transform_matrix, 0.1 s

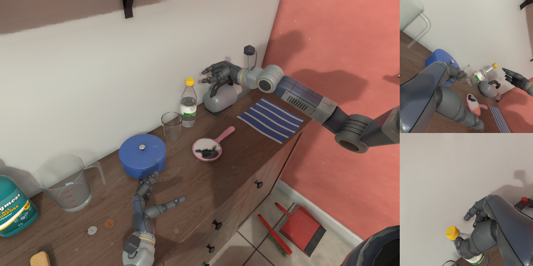R 694 -229 235, 64 64 -43, 71 -71 0, 23, tips 16 21 124, 16 73 125, 6 44 73, -10 40 65, -21 39 59. L 479 127 130, 7 -100 0, -100 -7 0, 93, tips 15 8 124, 21 -99 126, 4 -102 125, -12 -103 122, -28 -101 104. Camera 192 341 696, 47 -53 -70, -70 -71 7
right matrix: 0.300 0.708 0.639 0.694 0.302 -0.706 0.641 -0.229 0.905 0.001 -0.426 0.235; gripper: 0.023; thumb: 0.016 0.021 0.124; index: 0.016 0.073 0.125; middle: 0.006 0.044 0.073; ring: -0.010 0.040 0.065; little: -0.021 0.039 0.059
left matrix: 0.001 -0.998 0.070 0.479 0.000 -0.070 -0.998 0.127 1.000 0.001 -0.001 0.130; gripper: 0.093; thumb: 0.015 0.008 0.124; index: 0.021 -0.099 0.126; middle: 0.004 -0.102 0.125; ring: -0.012 -0.103 0.122; little: -0.028 -0.101 0.104

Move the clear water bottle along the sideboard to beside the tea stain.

right matrix: 0.300 0.708 0.639 0.711 0.302 -0.706 0.640 -0.215 0.905 0.001 -0.426 0.222; gripper: 0.014; thumb: 0.016 0.023 0.123; index: 0.016 0.070 0.124; little: -0.021 0.039 0.058
left matrix: 0.002 -0.998 0.070 0.479 0.000 -0.070 -0.998 0.127 1.000 0.002 0.000 0.130; index: 0.021 -0.101 0.126; ring: -0.013 -0.102 0.122
